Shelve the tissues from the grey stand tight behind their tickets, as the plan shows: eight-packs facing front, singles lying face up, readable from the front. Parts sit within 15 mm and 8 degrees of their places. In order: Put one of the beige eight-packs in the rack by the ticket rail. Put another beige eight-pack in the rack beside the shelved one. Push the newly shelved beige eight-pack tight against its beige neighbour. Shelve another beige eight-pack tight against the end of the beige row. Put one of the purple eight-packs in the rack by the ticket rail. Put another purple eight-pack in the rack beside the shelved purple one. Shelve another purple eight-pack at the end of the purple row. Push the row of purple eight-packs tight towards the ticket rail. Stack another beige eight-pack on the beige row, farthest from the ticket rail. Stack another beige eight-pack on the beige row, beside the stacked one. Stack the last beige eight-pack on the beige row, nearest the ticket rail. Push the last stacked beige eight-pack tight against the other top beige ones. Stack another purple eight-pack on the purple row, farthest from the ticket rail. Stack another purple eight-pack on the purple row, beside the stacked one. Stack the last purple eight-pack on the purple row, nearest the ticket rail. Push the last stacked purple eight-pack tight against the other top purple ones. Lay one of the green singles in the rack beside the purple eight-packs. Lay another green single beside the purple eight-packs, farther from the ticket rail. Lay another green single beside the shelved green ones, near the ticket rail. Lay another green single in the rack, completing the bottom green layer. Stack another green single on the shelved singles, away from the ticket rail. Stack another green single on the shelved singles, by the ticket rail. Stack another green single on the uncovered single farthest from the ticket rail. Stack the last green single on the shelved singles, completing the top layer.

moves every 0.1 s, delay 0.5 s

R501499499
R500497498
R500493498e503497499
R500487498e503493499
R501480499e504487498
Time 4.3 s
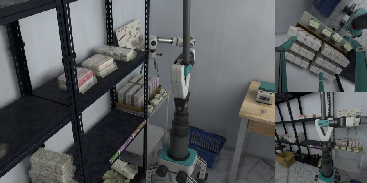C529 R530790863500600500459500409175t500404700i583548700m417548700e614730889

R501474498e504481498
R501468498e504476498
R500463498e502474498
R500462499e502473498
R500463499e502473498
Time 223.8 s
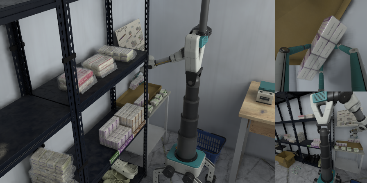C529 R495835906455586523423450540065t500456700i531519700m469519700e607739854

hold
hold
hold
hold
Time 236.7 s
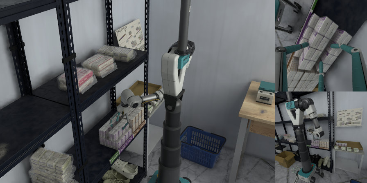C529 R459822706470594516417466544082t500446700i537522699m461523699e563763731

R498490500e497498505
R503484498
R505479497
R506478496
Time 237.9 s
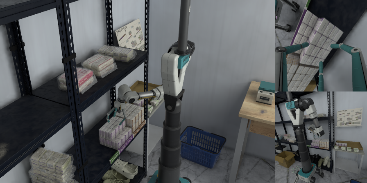C529 R454814709470594516417466544082t500446700i537522699m461523699e558761732

R563505466496500492500e536506492
R570507465495500490500e540505491
R574508467495500488500e543504491
R575508479494500488500e546501498
R574508494494500488500e549496508
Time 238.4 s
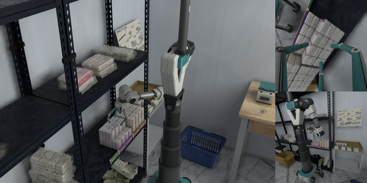C529 R457815707471594516417467544082t500446700i537522699m461523699e560762732

R569509517494500488500e550490522
R562509536495500488500e549483534
R553509554495500490500
R546508565496500491500
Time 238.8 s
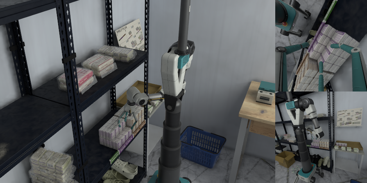C529 R478817697480597511414477546082t500446700i537522699m461523699e572764729

R542508572
R539507572
R534505564
R527504551
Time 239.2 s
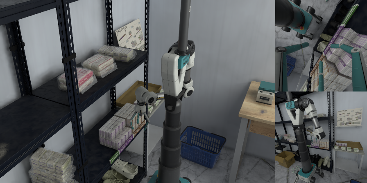C529 R501820698492600504412491547081t500446700i537522699m461523699e588762733

R517502532
R509500516
hold
hold
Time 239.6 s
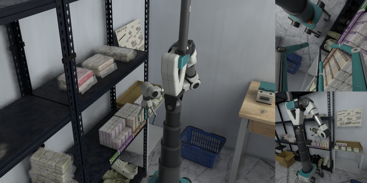C529 R516823719499600500412499547081t500446700i537522699m461523699e602752748

hold
hold
B499492500
B498477500
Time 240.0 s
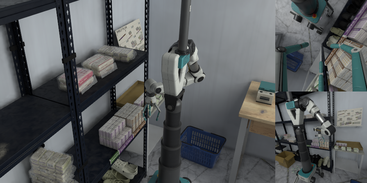C529 R523825732500600500412500547081t500446700i537522699m461523699e610744756

B498462500
B497452500
B496449499
B496453499
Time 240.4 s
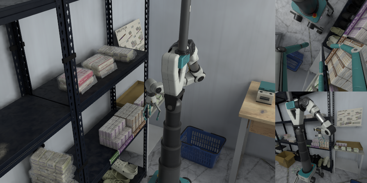C529 R523824733500600500412500547081t500446700i537522699m461523699e610744756

B498463500
B499478500
hold
hold
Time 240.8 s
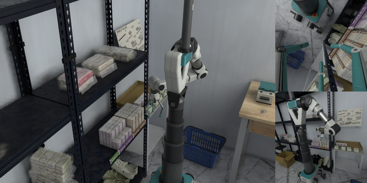C529 R531824746500600501412500547081t500446700i537522699m461523699e618743768

hold
hold
hold
hold
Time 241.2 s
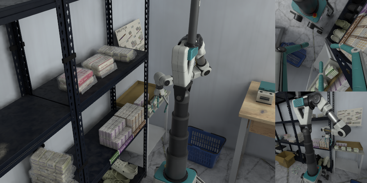C529 R540825761499600500412500547081t500446700i537522699m461523699e626743782

R509501519499491500500t500504500i507504500m495503500 B500500500
R517503535500481500500
R526505553500468500500
R531506565499457500500
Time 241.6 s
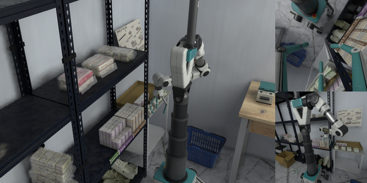C529 R538824756500600501412500547081t500446700i537522699m461523699e625745780

R532507574499449500500
R528507577499444500500
R518507577499442500500
R507507575500441501500
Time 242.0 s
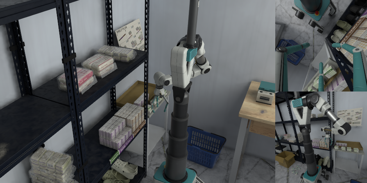C529 R541825762500600500409500541086t500449700i542525699m457525699e627740785

R490506573500440501500
R476507569500440501500
R458506563500440501500
R445507556500440501500
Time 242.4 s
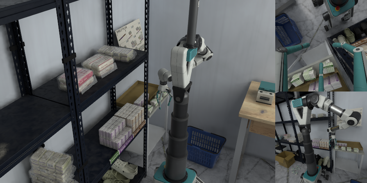C529 R550828783500600500400500492088t500450700i544526699m456525699e632719801

R433506549501442500500
R426505544501447500500
R421505541501458500500
R422504538501470501500
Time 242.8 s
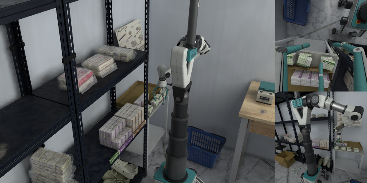C529 R548831808500600499430499428088t500450700i544526699m456525699e627709809

R430503533501483501500
R444502526
R464500516
R482499508
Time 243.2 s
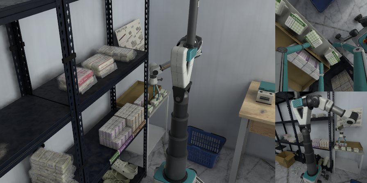C529 R531833823500600499477499403088t500450700i544526699m456525699e612718810

R494499502501499500500
hold
R500499499
hold
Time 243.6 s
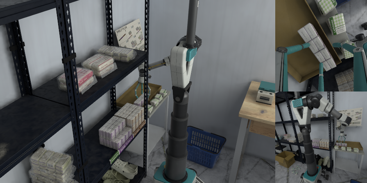C529 R507835836500600498503498400088t500450700i544526699m456525699e590726808

R500499499
R501506499
R501513498501500500500
R502519498
R501520498
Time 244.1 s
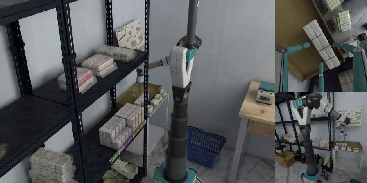C529 R504835837500600499504499400088t500450700i544526699m456525699e584727807

R501515499
hold
hold
hold
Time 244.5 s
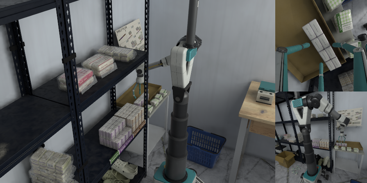C529 R504838837500600499504499400088t500450700i544526699m456525699e583728806

hold
Rt500512500i489493500m511494500
Ri487492500
hold
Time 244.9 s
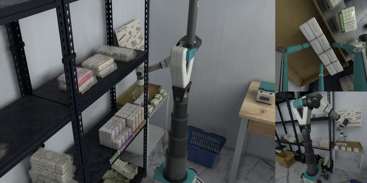C529 R504843837500600500504500400088t500450700i544526699m456525699e581730804

Rt500506500i489494500m505497501
Rt500509500i484490499m508496501
Rt500511499i480488497m510495500
Rt500512498i478486496m511496499
Rt500513497i478485496m512498498
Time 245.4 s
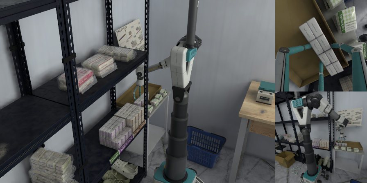C529 R504843837500600500504500400071t500459700i537522700m464521699e581730804

Rt500514496i479484495m512500496
hold
hold
hold
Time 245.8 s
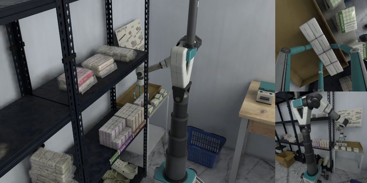C529 R504843837500600500504500400067t500460700i536522701m466518701e581730804

R501482498
R501465499
R501452500
R501451499
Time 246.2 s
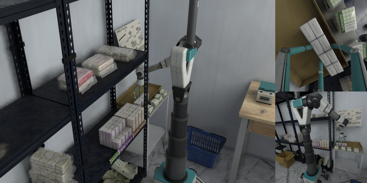C529 R504843837500600500504500400065t500463699i536522701m467518699e581730804

R501464498
R500478498
hold
hold
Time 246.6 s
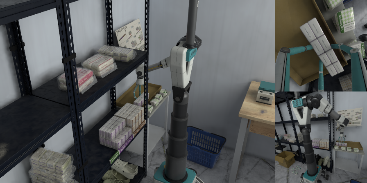C529 R504839837500600500504500400065t500463698i536523701m468518699e583729806

hold
hold
hold
hold
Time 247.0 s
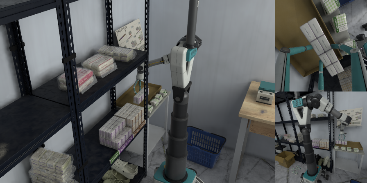C529 R504827837500600500504500400065t500464698i536523701m468518699e588724809

R517498490
R535497481500500499500
R556496471
R569494464499500498500
R576494460498500498500
R579494458497499497500
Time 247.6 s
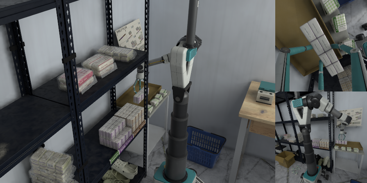C529 R504827837500600500504500400065t500464698i536523701m468518699e588724810

R579494456497499497500
R577494452497500497500
R571494445497500497500
R561494436497500497500
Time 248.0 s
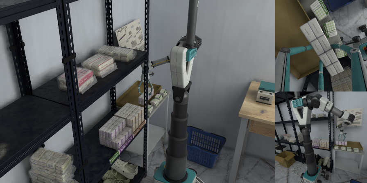C529 R515826832501600500504500400065t500464698i536523701m468518699e601720811

R544494426497500497500
R526495418498500497500
R505496414
R488497413
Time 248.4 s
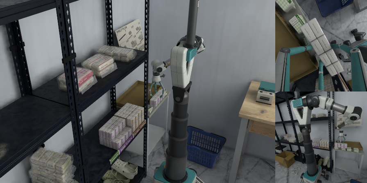C529 R542825817503600498505498400065t500464698i536523701m468518699e620707813

R474498414
R465498416
R461498417
R458498418
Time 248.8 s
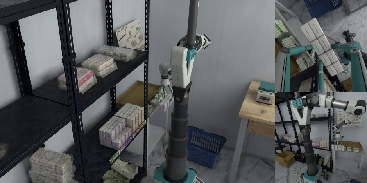C529 R557824799506600496504496400065t500464698i536523701m468518699e628700813

R458498418
R458498419
R458498418
R458498418
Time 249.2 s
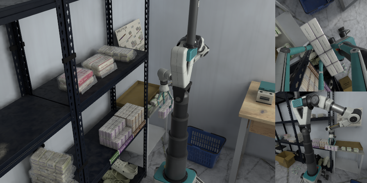C529 R553823769507600495504495400065t500464698i536523701m468518699e624717807

R458498418
R458498418
R456498420
R454498422
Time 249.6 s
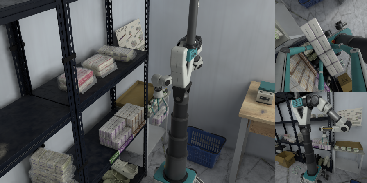C529 R539823744508600495504495400065t500464698i536523701m468518699e611739794

R446498429
R438498438
R427498456
R419498474
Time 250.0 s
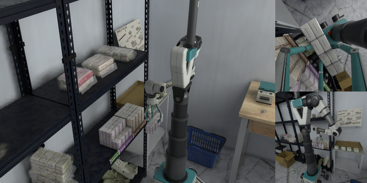C529 R526823720508600495504495400065t500464698i536523701m468518699e593755776

R416498496
R417498512
R428499522
R443502524
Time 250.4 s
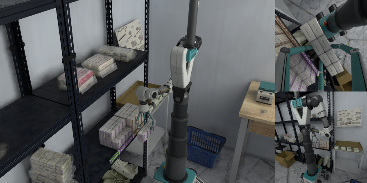C529 R509823697508600496504495400065t500464698i536523701m468518699e573761758

R464507521
R482513516
R494511509
hold
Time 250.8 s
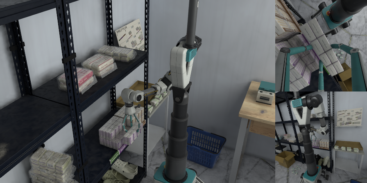C529 R487824692508600496504495400065t500464698i536523701m468518699e553757749

hold
hold
Rt500490502i507504500m495503500
Rt500484503i513507500m491505500
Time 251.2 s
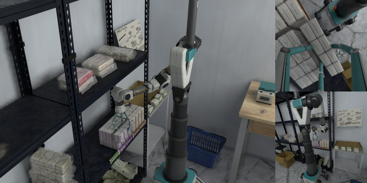C529 R469826700508600495504495400065t500464698i536523701m468518699e543753749

Rt500481502i516510499m488507500
Rt500492501i507504500
R500500499t500505499i496498500m500499500
Rt500512498i492495500m507495500
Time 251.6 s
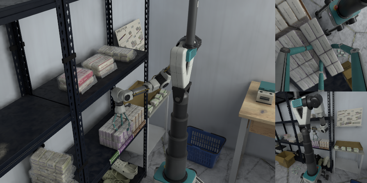C529 R469827701507600495504495400064t500464698i537523701m468518698e544753749

Rt500509499i494496500m512492500
Rm506497500
Ri500499500m500500501
Ri501499499m497502501
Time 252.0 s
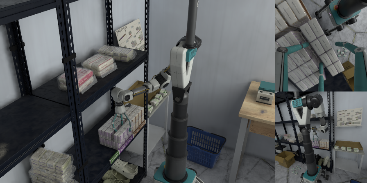C529 R469827701507600495504495400095t500447701i551531700m458524698e544753749

hold
hold
R503495497504501507500m499501500
R504491496508501515500
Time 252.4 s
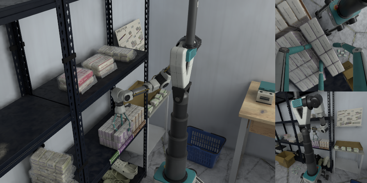C529 R469828701507600495504495400075t500457699i544527701m466519698e544753749

R507488495511501521500
R508486494513501523500
R507486493513501523500
R506488493512501522500
R504491494508500516500
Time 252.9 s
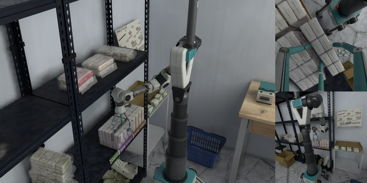C529 R469827701504600497504497400077t500458700i544525700m464521699e544753749

R502494497505500510500
R496497501
R490499504
R486499506
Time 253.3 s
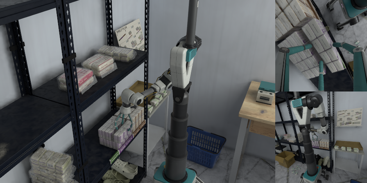C529 R469823701481598510502511401077t500458700i544525700m464521699e552756752

R485499506
R489499505
R494498502i499500500
R499491500
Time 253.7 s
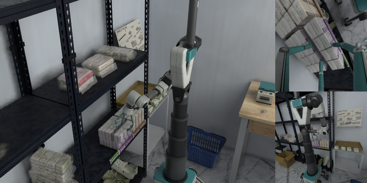C529 R469821701470594516500517401077t500458700i544525700m464521699e555758752

R502484498
R504479497
R505478496
R504484497i501500500
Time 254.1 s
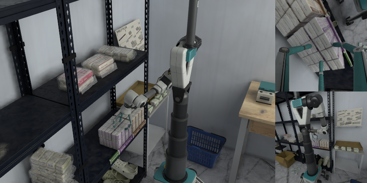C529 R465821703470594516500517401078t500458700i545526700m464521699e553757753

hold
hold
hold
hold
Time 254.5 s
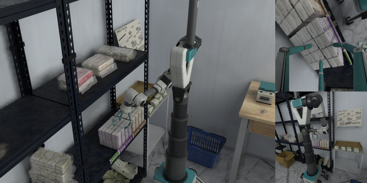C529 R465817703470594516500517401077t500458700i544526700m464521699e553756753

Rt500489500i490494500m490506500
Ri484491501
Ri477487497
Ri477487495
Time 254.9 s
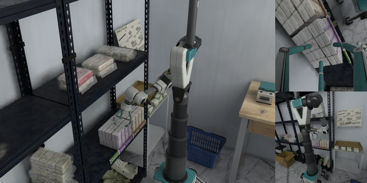C529 R466814703470594516500517401078t500458700i545526700m464521699e553756753

Ri478487493
Ri479488492
Ri479488490
Ri480489489
Ri481489487
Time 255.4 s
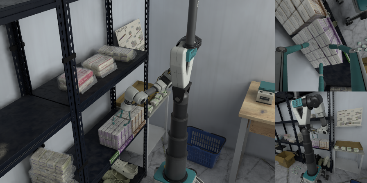C529 R466814703470594516500517401079t500447700i528516699m454527699e553756753

Ri482490486
Ri487492487
Ri492495489
Ri496497491
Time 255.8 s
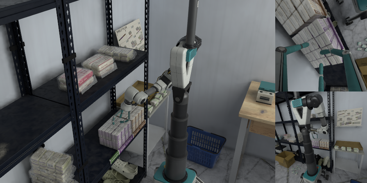C529 R466814702470594516500517401060t500447700i502501690m454527699e553756753

Ri497498491
R503499497i497499493
R516501491499500498500
R533504482498500496500i499500498
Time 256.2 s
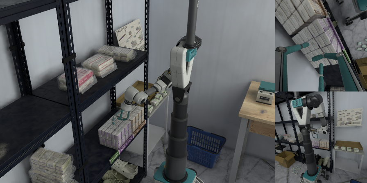C529 R466814702470594516500517401076t500447700i477487673m454527699e553756753

R553507475497499493500
R567510473496499490500
R574511482495499488500
R575512498494499487500
